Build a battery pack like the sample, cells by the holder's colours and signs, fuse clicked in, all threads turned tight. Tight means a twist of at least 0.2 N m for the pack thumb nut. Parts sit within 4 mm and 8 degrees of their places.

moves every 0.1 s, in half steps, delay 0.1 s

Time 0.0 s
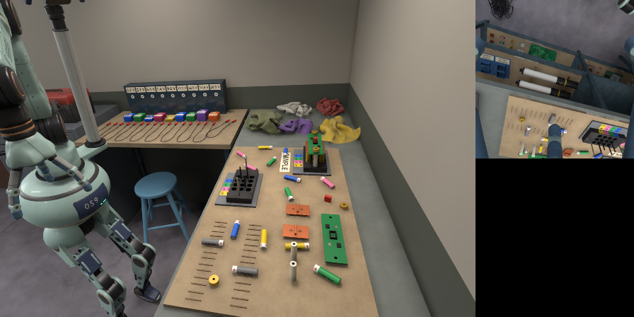C529 R381584378499600500539500592142t500418647i571541647m429541647e341488448

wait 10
B503501501
B512502505
B524504509
B535506514
B545507518
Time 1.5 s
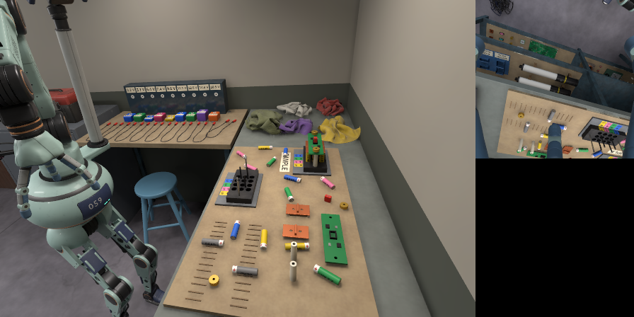C529 R389583378500600500537500593142t500418647i571541647m429541647e346488447

B553509521
B559510523
B563511525
B563511525
B563512525
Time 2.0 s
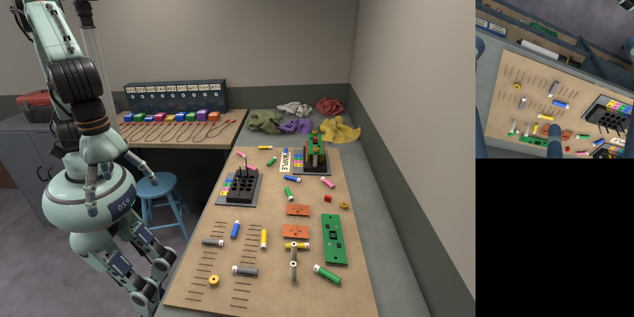C529 R432584377499600500528500596142t500418647i571541647m429541647e383488442

B559511523
B554510522
B546508519
B538506515
B527504510
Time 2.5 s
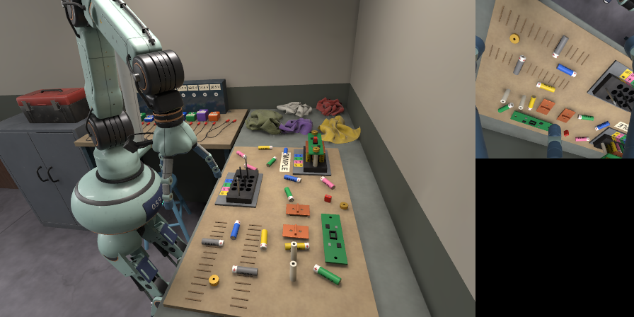C529 R464584380499600500521500598142t500418647i571541647m429541647e409488441

B515502506
hold
hold
hold
hold
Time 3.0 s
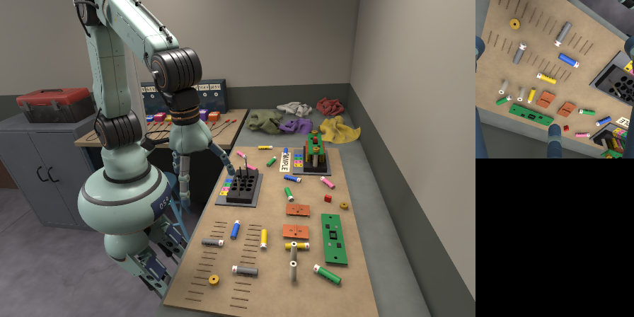C529 R470584380499600500520500598142t500418647i571541647m429541647e417488440

hold
hold
hold
R504500521500510500500t500503500i497498500m503498500
R512502546500524500500t500512500i490494500m510494500
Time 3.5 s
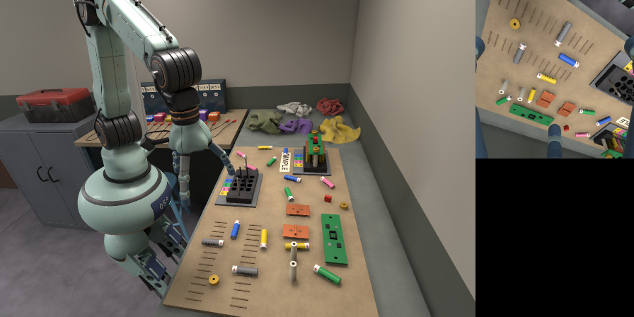C529 R470584381499600500521500598142t500418647i571541647m429541647e417488440

R518504572500536500500i490494500m510494500
R522506589502546499500t500510499i491495499m509495499
R526508597502550499500t500507499i491495499m509495499
R527512598502550499500t500506500i490495500m510495500
R524514598502550499500t500505500i489494500m511494500
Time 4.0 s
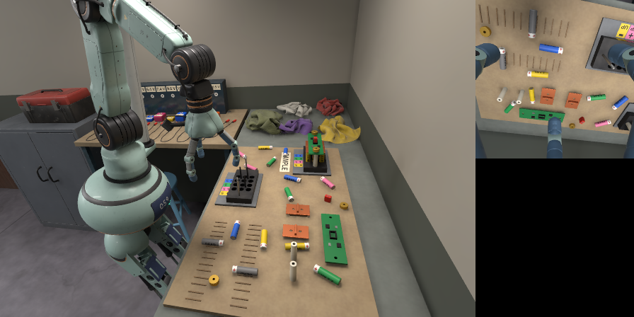C529 R476585402499600500556500583114t500434646i556532646m444532646e412486448

R524516598502552499500t500506500i489494500m511494500
R524518598502552499500t500507500i490494500m510494500
R527520598502552499500t500508500i490494500m510494500
R526522597504550500500t500509500i490494500m510494500
R526526597504550498500t500509500i490494500m510494500
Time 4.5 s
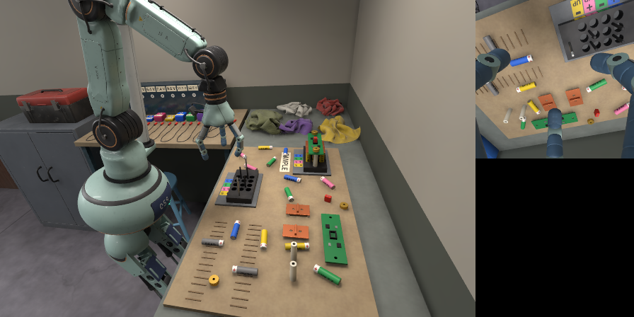C529 R483590429500600499588501547084t500444646i541524647m459524647e409485452

R525528595502552499500t500509500i490494500m510494500
R525530595502552499500t500511500i490494500m510494500
R525534595503550501500t500512500i490494500m510494500
R524538593504550500500t500512500i490494500m510494500
R525544590504552498500t500512500i496497500m504497500
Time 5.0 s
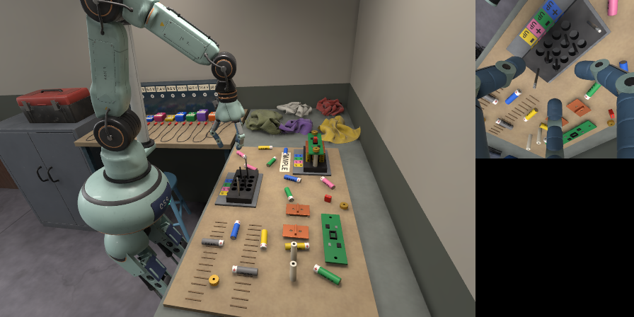C529 R489598455499600499600501501050t500460647i526515647m474515647e416486453

R523546587502552499500t500512500i495497500m505497500
R524552584502550499500t500511500
R522560581502550499500t500502499i494497498m506497498
R520570573502552499500t500504500i499500500m501500500
R518576563502550499500t500503499i496498498m504498498
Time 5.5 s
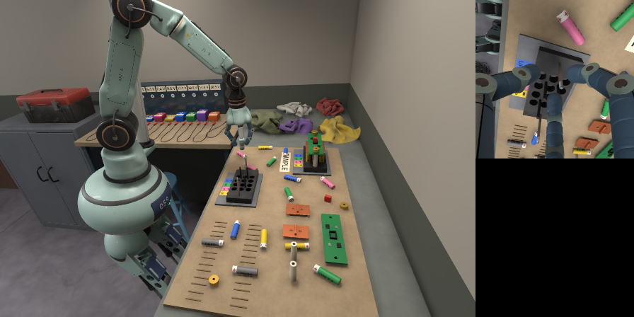C529 R496615479500600499586499450030t500474646i519511646m481511646e434493461

R512576547503546501500t500508498i492495497m508496497
R507572532503540501500t500501500i499499500m501499500
R506558517502526499500t500503499i496498499m504498499
R503540505501512497500t500498501i506503502m494503502
R500526500t500498501i505503502
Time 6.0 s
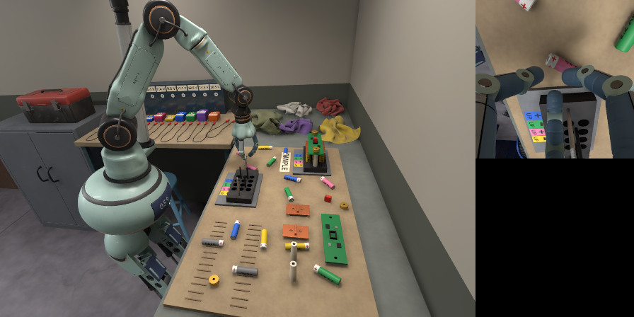C529 R498631487500600500568500427020t500479645i515508645m485509645e445500467

R500514500500502500500
R500506500t500499501
hold
R500500500
hold
R499504503500498500500
R495532507500494500500
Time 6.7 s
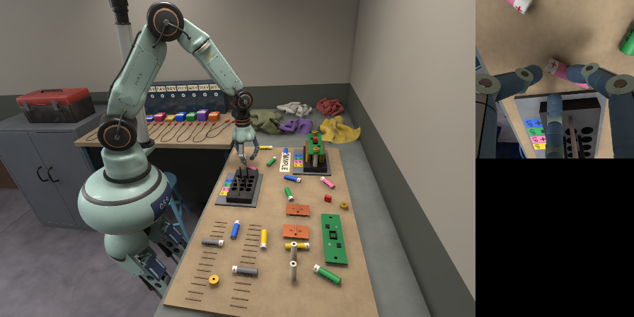C529 R498634487500600500567500426029t500477647i520511647m480511646e448502468

R491556513500492500500t500505500i495497500m503498501
R492544511
R497518504t500505500m504498500
Rt500502499i497498498m503498498
Rt500503499i497498498m504498498
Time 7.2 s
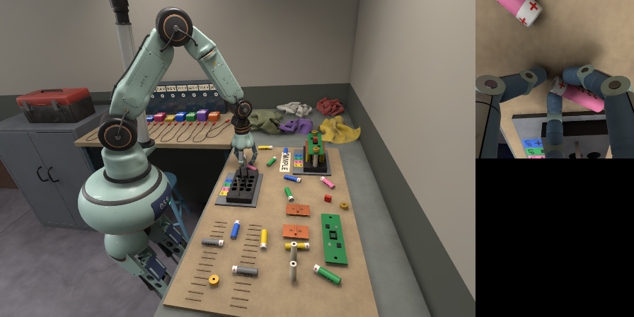C529 R496642489500600500570500429021t500482647i516509647m482510647e452506471

Rt500501500i499500500m502499500
R500498500m502499501
R500492500m503500501
R500484500i499501500
R498484514
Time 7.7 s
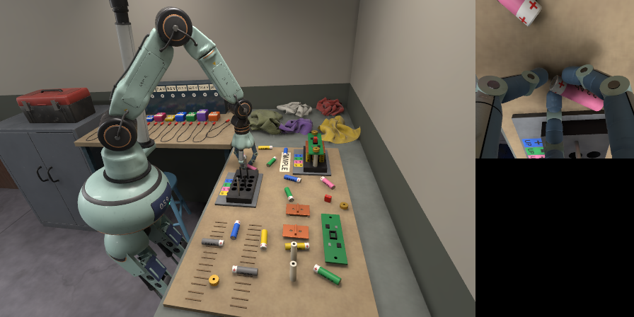C529 R496642489500600500570500429019t500483646i516508647m484509647e452506471

R495486527i498500500m503499499
R498486519
R504486503i497500499m503499498
R513480489504498504500
R519474479509498509500
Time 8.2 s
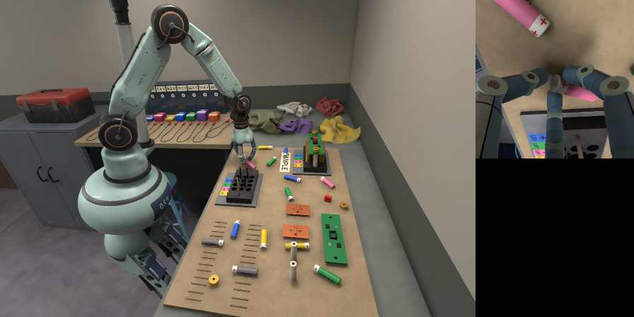C529 R496637493500600500570500429019t500483646i516509648m485509647e449504471

R524476472520500522500
R528482471531500531500i496499498
R530486471534500532500
R530492471529500528500
R532498471517500516500m504500499
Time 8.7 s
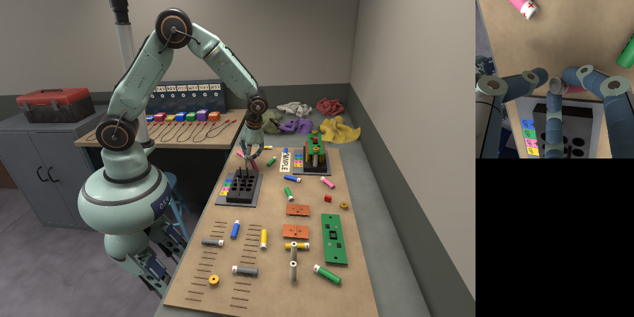C529 R503631486477595523567532433018t500483646i515509647m484508647e459510461

R530502471
R517502480500500500500
R505504493i496501499
Rm504501498
Rm504502499
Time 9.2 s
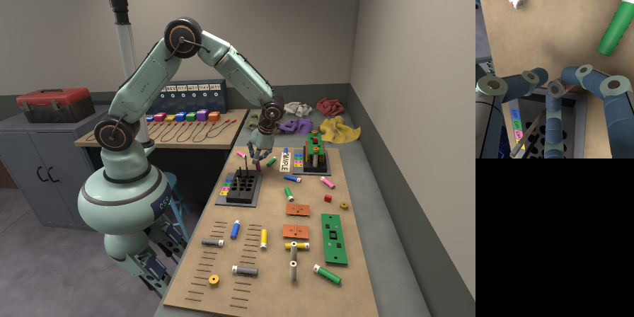C529 R508631481472592528565539435017t500483646i515508646m485507647e462513458

Ri496501500
R502502495i496502500
R504502491
R505502488
R504502489
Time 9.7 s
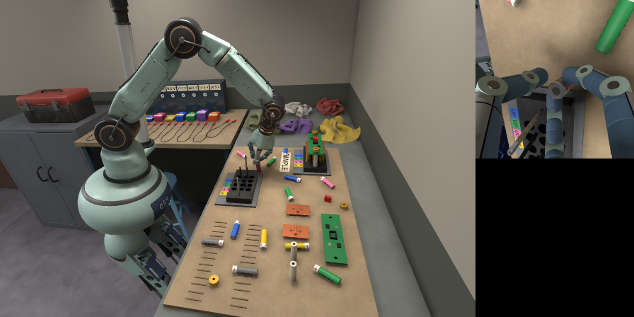C529 R508631480473592528565539435018t500483647i515509647m485508646e462513458

Ri495501499m504501499
hold
R500502500i495500498
hold
Rt500494500i500503498m499504499
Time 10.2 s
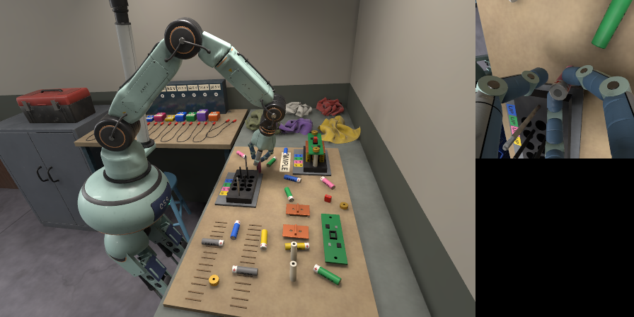C529 R509631479473592528565539435018t500483647i515509647m485509647e462514457

R500500500t500493500i503505499m497505499
R500496500497500499500i503505499m496505499
R500494500484500486500i504504500
R500492500470500470500t500501500i501499500m499499500
R500492500464500464500t500505499i496495499m504495499
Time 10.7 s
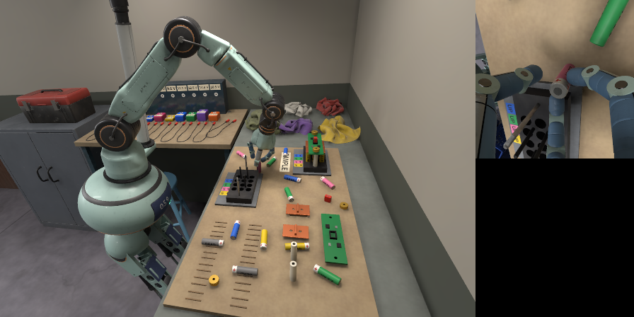C529 R509631478477595523567533433030t500477647i518513646m481514646e460511458

R501492502464500464500t500504500i499497501m501497501
R503496501478500478500t500504500i494495501m506495501
Rt500504500i498498501m502498501
Rt500504500i496497500m503498500
R500500500t500501500i499499500
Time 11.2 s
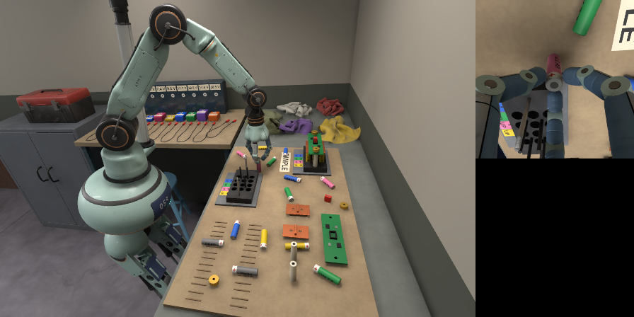C529 R510630478500600500570500429019t500482646i515509647m485509647e451504464

Rt500503499i494497498m505497498
Rt500506497i491495495m509495496
Rt500505497i493496496m507496496
Rt500505497i493496496m507496496
hold
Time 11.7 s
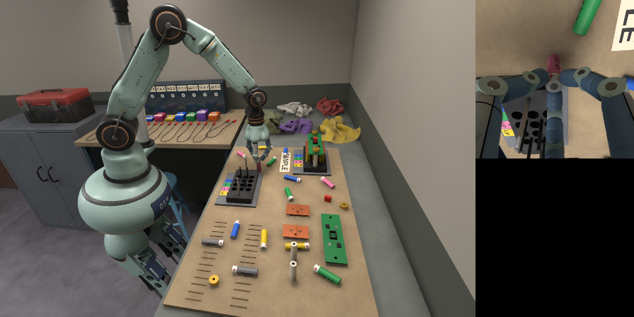C529 R510630478500600500570500429014t500484646i512507646m487507646e451504464

R500498500i493495496
R500486500t500506498m507496497
R499470498i492495496
R495442494
R490414485500502500500m508495496
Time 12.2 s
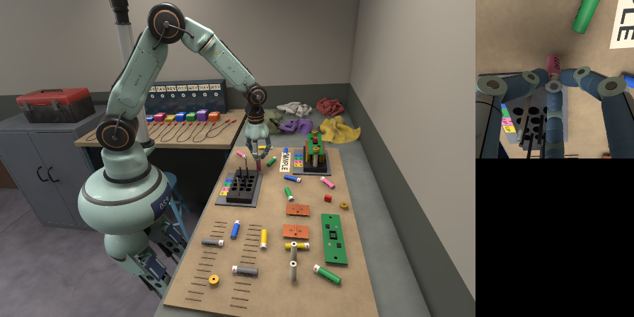C529 R510626478500600500570500429014t500484646i513507646m487507646e449502463

R480400465t500507497
R471402445500502500500i491495495m509495495
R458424425500502500500t500508496i489494494m510494494
R449450407
R447482403498502501500m509494495
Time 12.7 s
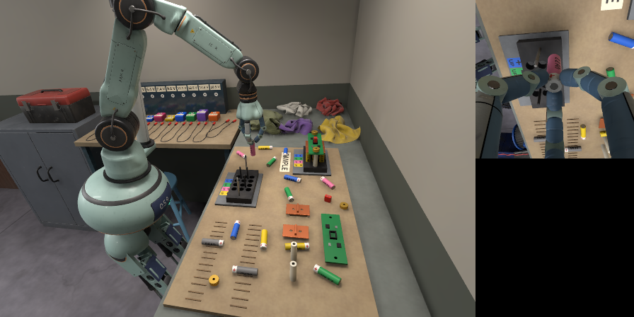C529 R503603466501600500569500428013t500484646i513507646m488507646e431491457

R452512412498504501500
R469532442
R486538471
R496530491
R499520498
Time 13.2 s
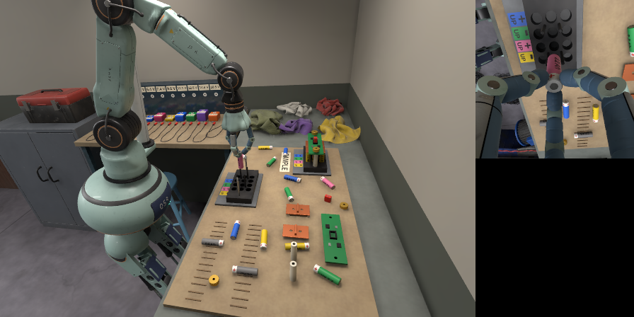C529 R493605447500600500568500427013t500484646i512507646m488507645e424489452

hold
hold
hold
R502516499501496502500
R504534498502494504500
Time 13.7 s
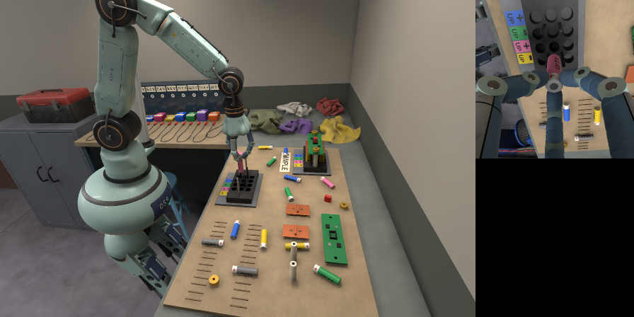C529 R493608447500600500568500427013t500484646i512507646m488507645e426489452

R502550499499494503500i490493494
R502554499498492501500
R500546500500492500500
R498532501502492499500
R498520501
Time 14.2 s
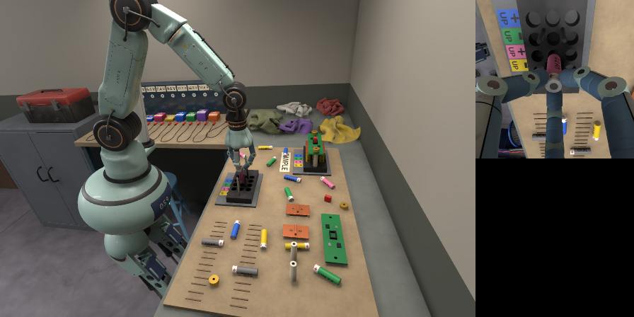C529 R493620447498600500573501432013t500484646i513507646m488507645e436494451

R500514500
R500512500
R499512498
R500508500
hold
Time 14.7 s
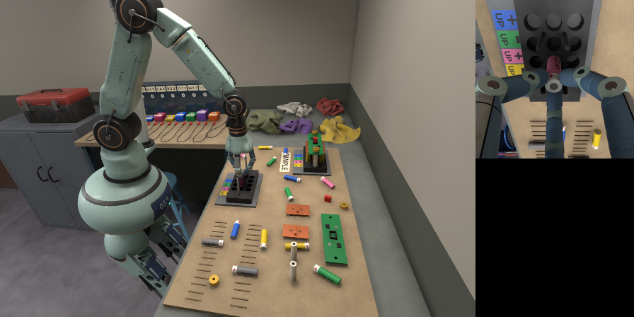C529 R493624447499600500574501433013t500484646i513507646m488507645e438495451

R500500500
hold
hold
R500508500t500509496i489493494m510493495
R500516500
R500516500m510493494
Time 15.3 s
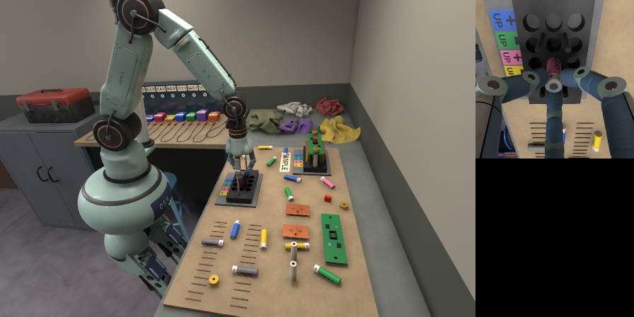C529 R493626447499600500574501433013t500484646i512507646m488507646e438495451

R500510500t500507497i492494496m508495496
Rt500502499i497498499m503498499
Rt500499500i501501500m499501500
Rt500497500i503502500m497502500
Rt500496500i503502500m496502500
hold
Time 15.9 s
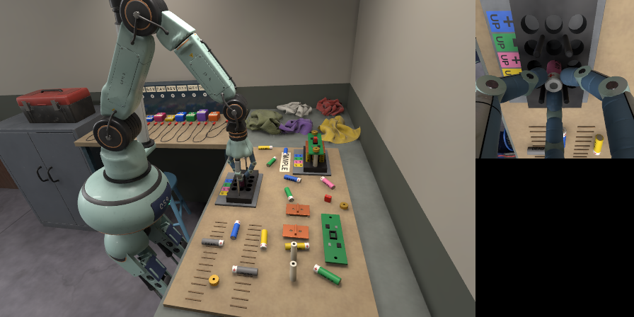C529 R493628447499600500574501433017t500482646i514508646m486508646e440496451

Ri503502500m497502500
Rm498502500
R500498500t500499500i502502500m498502500
R500488500
R502474499t500494501i506503501m494503501
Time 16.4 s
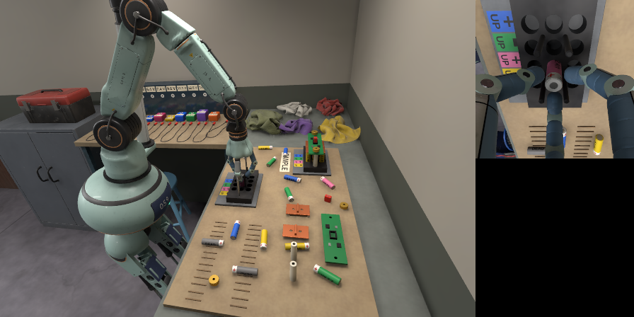C529 R493627447499600500574501433026t500479646i518510646m482511646e439496451

R504454494500506500500
R508438485500512500500
R520438454500522500500t500498500m498501500
R534450420500530500500
R546476399500534500500
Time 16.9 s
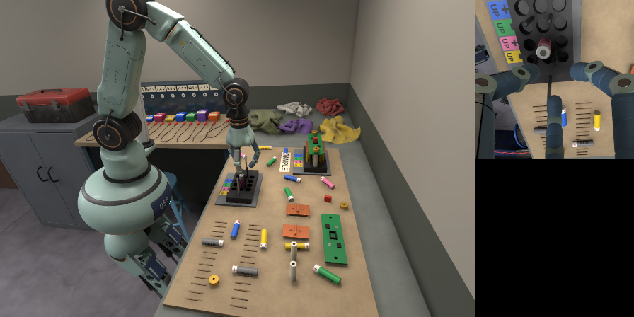C529 R496613440499600501565501424037t500473647i523513647m477513647e433492450

R550500390498536501500
R552518389498538501500
R550528390499538498500
R549536391499536498500
R549540393497536499500
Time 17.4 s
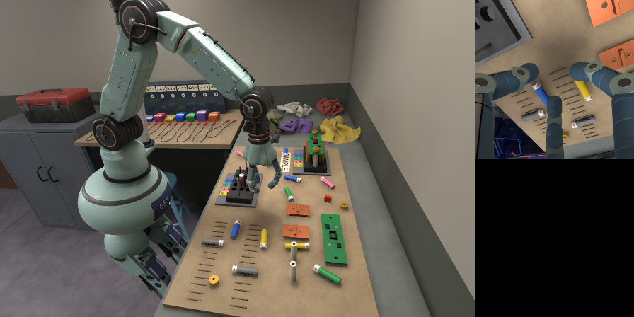C529 R510616410499600501536502407038t500473647i524513647m476513647e444500438

R550546395497536499500
R548548398497536499500
R542548405497534499500
R539548416496530497500
R529546441498522496500
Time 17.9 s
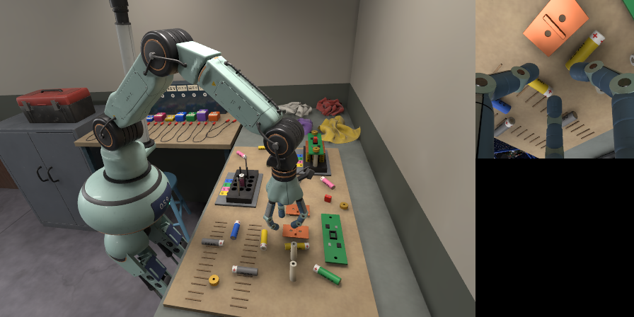C529 R522628383499600501503501400038t500473647i524513647m476513647e458518423

R516538470499512498500
R507528487
R501518497
R500508500
hold
